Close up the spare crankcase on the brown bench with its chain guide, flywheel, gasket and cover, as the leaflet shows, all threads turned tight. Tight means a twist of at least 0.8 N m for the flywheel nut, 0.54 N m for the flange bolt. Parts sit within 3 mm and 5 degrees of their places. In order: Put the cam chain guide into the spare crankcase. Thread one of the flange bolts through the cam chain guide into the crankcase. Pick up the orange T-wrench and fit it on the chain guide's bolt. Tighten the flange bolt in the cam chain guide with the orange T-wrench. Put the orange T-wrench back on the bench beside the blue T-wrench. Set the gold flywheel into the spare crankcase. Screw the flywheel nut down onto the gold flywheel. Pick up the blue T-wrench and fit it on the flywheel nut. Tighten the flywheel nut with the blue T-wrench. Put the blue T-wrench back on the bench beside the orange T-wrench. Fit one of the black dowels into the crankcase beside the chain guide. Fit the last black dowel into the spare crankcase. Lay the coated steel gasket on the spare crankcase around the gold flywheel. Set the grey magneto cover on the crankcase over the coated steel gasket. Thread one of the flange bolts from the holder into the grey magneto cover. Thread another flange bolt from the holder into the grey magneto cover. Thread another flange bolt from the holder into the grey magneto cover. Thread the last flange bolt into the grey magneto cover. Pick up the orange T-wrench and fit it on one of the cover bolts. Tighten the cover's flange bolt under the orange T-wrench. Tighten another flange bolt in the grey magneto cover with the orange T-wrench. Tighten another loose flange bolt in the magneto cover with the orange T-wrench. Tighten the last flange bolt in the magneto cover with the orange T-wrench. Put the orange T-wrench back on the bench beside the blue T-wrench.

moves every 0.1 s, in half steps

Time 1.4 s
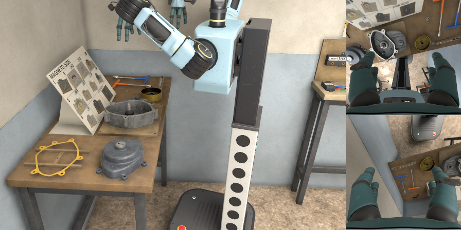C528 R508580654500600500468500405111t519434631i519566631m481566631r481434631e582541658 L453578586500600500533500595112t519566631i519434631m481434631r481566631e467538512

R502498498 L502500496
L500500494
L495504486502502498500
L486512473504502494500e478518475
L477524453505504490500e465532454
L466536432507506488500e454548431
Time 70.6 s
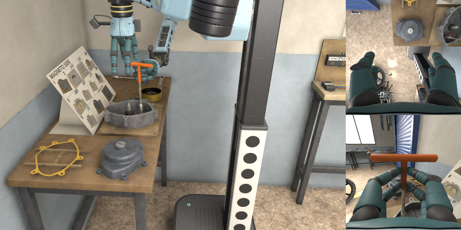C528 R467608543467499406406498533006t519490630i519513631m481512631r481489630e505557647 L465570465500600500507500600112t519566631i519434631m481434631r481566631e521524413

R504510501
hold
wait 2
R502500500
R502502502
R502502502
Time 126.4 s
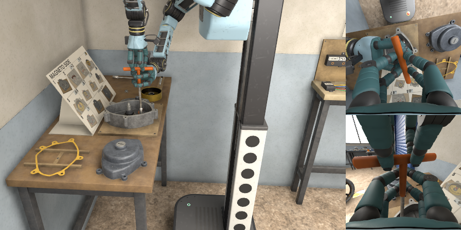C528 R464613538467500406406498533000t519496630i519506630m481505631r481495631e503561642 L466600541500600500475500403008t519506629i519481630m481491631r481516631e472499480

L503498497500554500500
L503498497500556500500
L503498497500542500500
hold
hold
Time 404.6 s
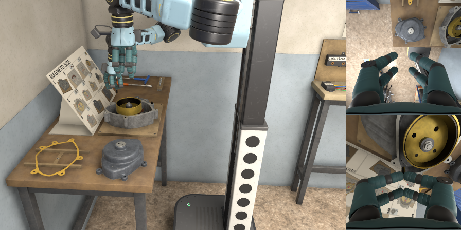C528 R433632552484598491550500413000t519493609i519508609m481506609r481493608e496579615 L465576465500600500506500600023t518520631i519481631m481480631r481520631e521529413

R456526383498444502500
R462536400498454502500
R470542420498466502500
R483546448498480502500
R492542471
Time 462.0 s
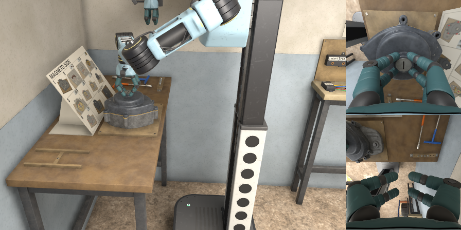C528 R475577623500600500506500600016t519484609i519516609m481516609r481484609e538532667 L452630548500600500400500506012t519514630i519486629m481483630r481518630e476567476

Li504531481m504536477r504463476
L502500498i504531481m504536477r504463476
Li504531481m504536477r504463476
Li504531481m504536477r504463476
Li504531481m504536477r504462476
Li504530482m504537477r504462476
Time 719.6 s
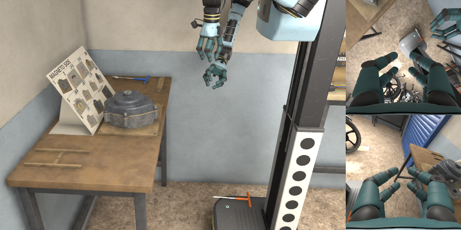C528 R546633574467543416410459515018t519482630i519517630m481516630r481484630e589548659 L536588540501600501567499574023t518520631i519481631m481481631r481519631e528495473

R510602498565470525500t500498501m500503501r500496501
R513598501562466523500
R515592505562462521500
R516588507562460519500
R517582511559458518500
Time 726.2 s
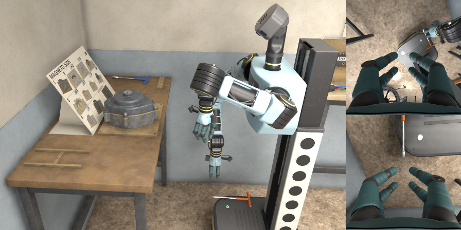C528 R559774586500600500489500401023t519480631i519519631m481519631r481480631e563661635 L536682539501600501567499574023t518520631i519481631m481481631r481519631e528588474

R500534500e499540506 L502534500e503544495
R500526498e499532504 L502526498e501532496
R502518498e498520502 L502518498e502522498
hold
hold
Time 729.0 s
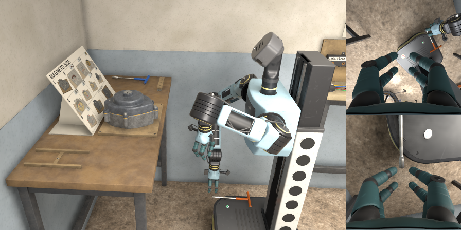C528 R559801587499599484490484402023t519480631i519519631m481519631r481480631e566684639 L536705539501600501567499574023t518520631i519481631m481481631r481519631e528612473

R501536516456498505500
R501534516456498505500
R501532514458498505500
R500524508470498504500
R499514504
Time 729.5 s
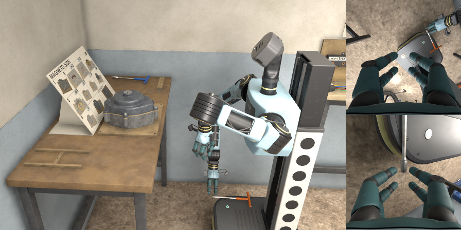C528 R559809590496589454493454411023t519480631i519519631m481519631r481480631e567688637 L536705539501600501567499574023t518520631i519481631m481481631r481519631e528612473

R500504500494500501500
hold
hold
R500500500
hold
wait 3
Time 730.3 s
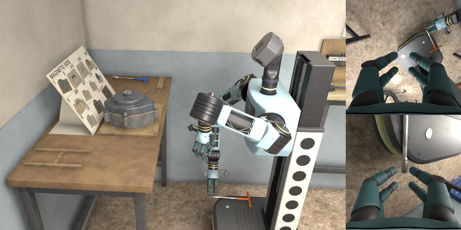C528 R559810590495587450493450414023t519480631i519519631m481519631r481480631e568688636 L536705539501600501567499574023t518520631i519481631m481481631r481519631e528612473

hold
R500500500
hold
hold
R500498500
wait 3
R503506493
R505514487500502500500
R506518482
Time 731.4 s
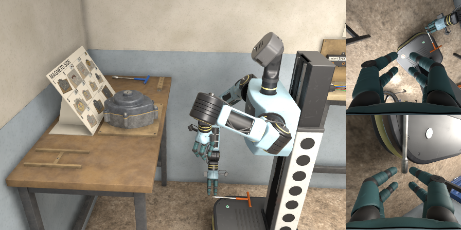C528 R559811590495587450493450414023t519480631i519519631m481519631r481480631e568689635 L536705539501600501567499574023t518520631i519481631m481481631r481519631e528612473

R503518487
R501514487
R500512492
R501508494
R499506496
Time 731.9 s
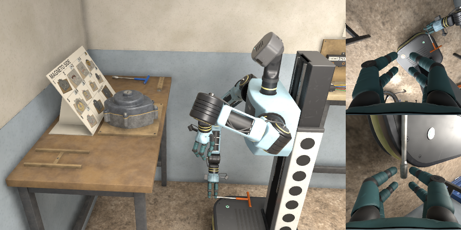C528 R559814587495587450492450414023t519480631i519519631m481519631r481480631e568692632 L536705539501600501567499574023t518520631i519481631m481481631r481519631e528612473

hold
hold
hold
Rt500506500i500494500m500495500r500505500
hold
Rt500506500i500494500r500505500
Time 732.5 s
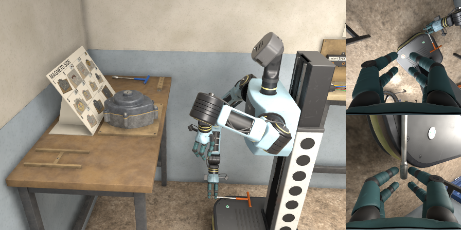C528 R559815587495587450492450414015t519484631i519516631m481516631r481483631e568693631 L536705539501600501567499574023t518520631i519481631m481481631r481519631e528612473

Rt500506500i500494500m500495500r500505500
Rt500501500i500499500m500495500r500505500
Rm500495500r500505500
Ri500499499m500495500r500505500
Rm500495500r500505500
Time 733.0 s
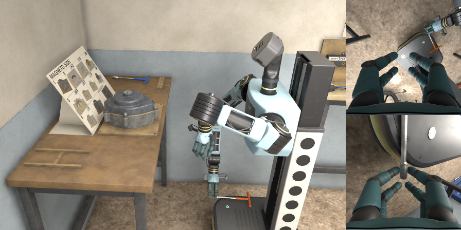C528 R559815587495587450492450414013t519486632i519515632m481510631r481490631e568693631 L536705539501600501567499574023t518520631i519481631m481481631r481519631e528612473

Rm500495500r500505500
Rt500502499i500497499m500499500r500501500
Rt500506498i500491497m500495497r500506497
Rt500510496i500485494m500489494r500511494
Rt500512495i500482492m500485492r500515492
hold
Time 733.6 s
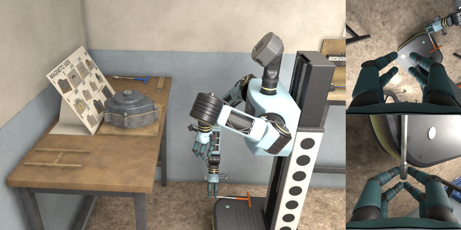C528 R559815587495587450492450414009t519488631i519513631m481506630r481494630e568693631 L536705539501600501567499574023t518520631i519481631m481481631r481519631e528612473

hold
R498498498
R492498500
R484498501
R476498503
R472498502
R472498502
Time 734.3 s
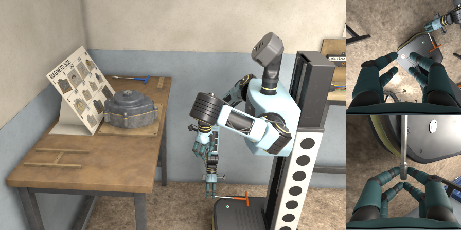C528 R556815587495587450492450414009t519488631i519513631m481506630r481494630e566693630 L536705539501600501567499574023t518520631i519481631m481481631r481519631e528612473

R470500502
R470498502
R471498500
R472498502
R478500501e494502493
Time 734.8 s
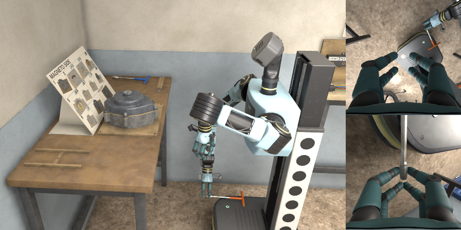C528 R550815588495586450492450414009t519488631i519513631m481506630r481494630e562692627 L536705539501600501567499574023t518520631i519481631m481481631r481519631e528612473

Re500502498
hold
hold
R500498500
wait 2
Rt500505498i500491497m500493497r500507497
Rt500501500i500501500m500499500r500499500
Rt500498500i500502500m500502500r500498500
Rt500496500i500504500m500504500r500496500
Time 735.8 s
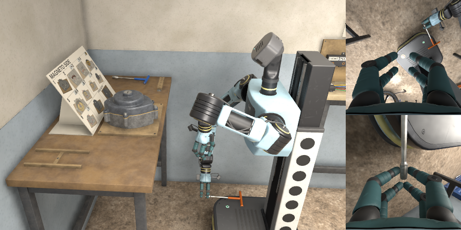C528 R548815588495587450492450414012t519487631i519515632m481507630r481492631e562692627 L536705539501600501567499574023t518520631i519481631m481481631r481519631e528612473

Rt500491500i500507500m500512500r500489500
hold
Rt500496500i500503500m500509501r500491501
Rm500505501
R502498498508500500500t500501500r500497500
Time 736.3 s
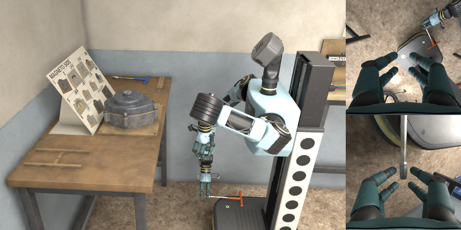C528 R548815588495587450492450414026t519479631i519521632m481518631r481482631e562692627 L536705539501600501567499574023t518520631i519481631m481481631r481519631e528612473

R505498495522500497500m500502500
R509498494536500496500r500499500
R512496491544500496500
R517496492546500496500
R525496492544500496500
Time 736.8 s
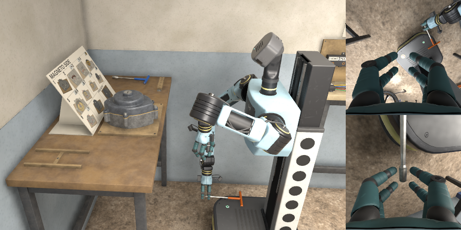C528 R550815587497596472491472405025t519480631i519521631m481520631r481480631e557689625 L536705539501600501567499574023t518520631i519481631m481481631r481519631e528612473

R531498491544500495500e483502469
R535498492544500495500e493512469
R531498491536500496500e500514473
R519498494e500510484
Re502506491
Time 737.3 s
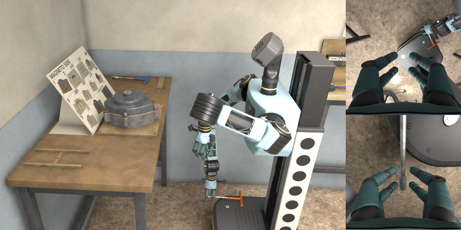C528 R555815586499600498491498400025t519480631i519521631m481520631r481480631e556691620 L536705539501600501567499574023t518520631i519481631m481481631r481519631e528612473

hold
R502500500502500500500
hold
hold
hold
Rt500505500i500494500m500495500r500505500
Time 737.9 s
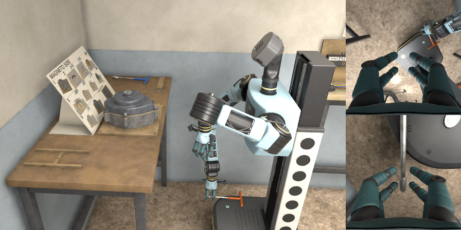C528 R556815586500600500491500400025t519480631i519521631m481520631r481480631e556691619 L536705539501600501567499574023t518520631i519481631m481481631r481519631e528612473

hold
Rt500505500i500494500m500495500r500505500
Rt500505500i500494500m500495500r500505500
Rt500505500i500494500m500495500r500505500
Rt500505500i500494500m500498500r500501500
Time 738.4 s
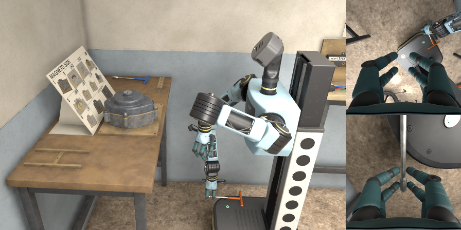C528 R556815586500600500491500400008t519487631i519512632m481514631r481485632e556691620 L536705539501600501567499574023t518520631i519481631m481481631r481519631e528612473

Rt500505500i500494500m500500499
Rt500501500i500498499m500498499r500502499
Rt499507496i500487493m500486494r500515494
Rt499515492i500476486m500475488r500526487
Rt500520488i500469480m500469482r500532481
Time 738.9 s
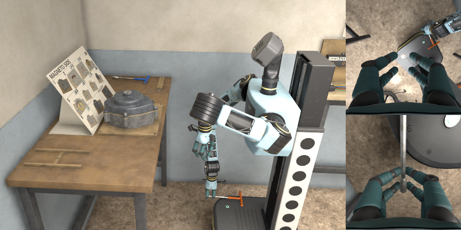C528 R556815586500600500491500400001t518491630i519509631m481511630r481488631e556691619 L536705539501600501567499574023t518520631i519481631m481481631r481519631e528612473

Rm500471483r500530482
Rt500515492i500475484m500477486r500523486
R500498500
Rt500499503i500500502m500503504r500498504
Rr500498503
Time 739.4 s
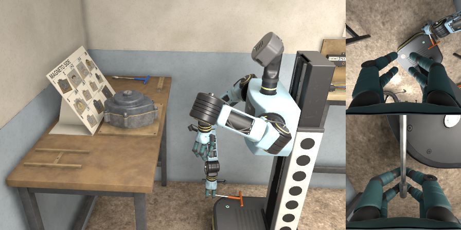C528 R556815586500600500491500400000t519493630i519506630m481506630r481494630e556691620 L536705539501600501567499574023t518520631i519481631m481481631r481519631e528612473

Rt500501502m500501503r500500503
Rt500502499i500495498m500497499r500504499
Rt500505497i500492496m500493496r500507496
Rt500502498i500495497m500496497r500504497
Rt500504499i500494498m500495498r500505498
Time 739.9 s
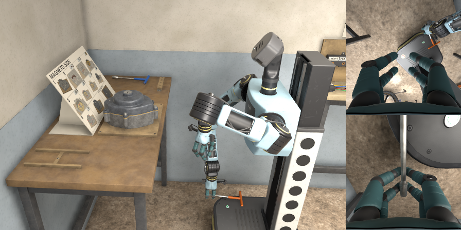C528 R556815586500600500491500400000t519493631i519506631m481507631r481494631e556691620 L536705539501600501567499574023t518520631i519481631m481481631r481519631e528612473

Ri500494498
Rt500501500i500498499m500499500r500501500
Rt500493500i500506500m500506500r500493500
Rt500488500i500513500m500512500r500487500
Rt500488500i500513500m500512500r500488500
Ri500509500r500491500
Rt500497500r500496500
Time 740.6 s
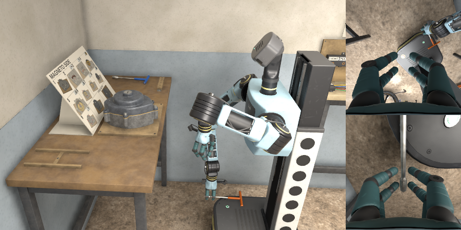C528 R556815586500600500491500400021t519481631i519518631m481518631r481482631e556691620 L536705539501600501567499574023t518520631i519481631m481481631r481519631e528612473

hold
hold
R500498500
R500496500e506500507
hold
R502496500
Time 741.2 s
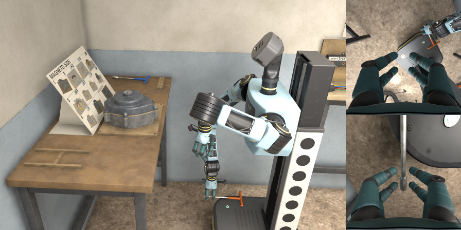C528 R556814586500600500491500400023t519480631i519519631m481520631r481480631e556691620 L536705539501600501567499574023t518520631i519481631m481481631r481519631e528612473

hold
hold
hold
R502498500501500504500
R502498500502500508500t500505500i500494500m500495500r500505500e515506511
Re515506513
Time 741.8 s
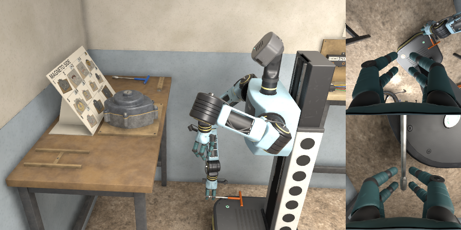C528 R556814586497600501491501400018t519483631i519517631m481518631r481482631e557691621 L536706539501600501567499574023t518520631i519481631m481481631r481519631e528612473

Rt500505500r500505500
Rt500505500i500494500m500495500r500505500
Rt500505500i500494500m500495500r500505500
Rt500505500i500494500m500501500r500501500
Rt500505500i500499500m500501500
Rt500503498i500494497m500493497r500507497
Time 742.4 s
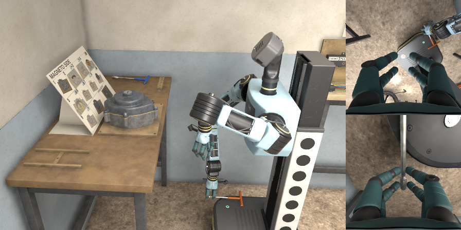C528 R556814586496600501491501400006t519489632i519512632m481516631r481485632e559692622 L536705539501600501567499574023t518520631i519481631m481481631r481519631e528612473

Rt500507496i500486493m500485495r500515494
Rt500512494i500478489m500479491r500520491
Rt500512494i500479489r500520491
hold
Rm500483492
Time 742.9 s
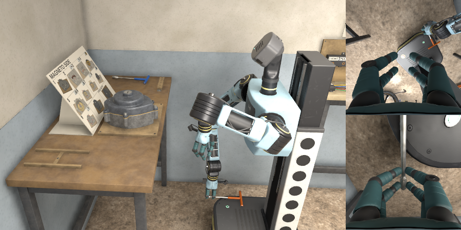C528 R556814586496600501491501400003t519491630i519510631m481512631r481488631e559692622 L536705539501600501567499574023t518520631i519481631m481481631r481519631e528612473

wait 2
R502494500
R500490500e504498509
R500488500e509496514
R500488498e512498516
R502486498e510496516
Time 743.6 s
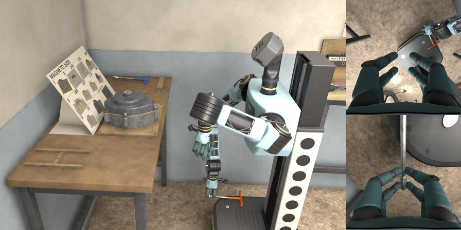C528 R556812586496600501491501400002t519491630i519510631m481512631r481488631e560692624 L536705539501600501567499574023t518520631i519481631m481481631r481519631e528612473

R502484500e508494517
R502480500e508494519
R500482500e508494519
R500482500i500486493m500488494
R500484500t500499503i500500502m500501503r500499503
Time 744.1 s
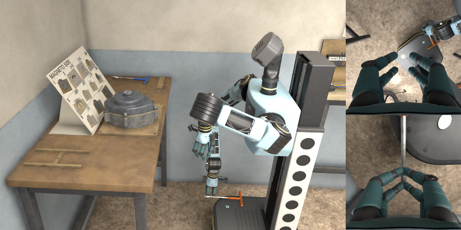C528 R556809586496600501491501400000t519494629i519505629m481506628r481495628e562691628 L536706539501600501567499574023t518520631i519481631m481481631r481519631e528612473

R500488500
Rt500501502i500498501m500500502r500500502
Rt500503500m500496500r500503500
Rt500506498i500492497m500492497r500508497
Rt500505498i500493497m500494498r500506498
hold
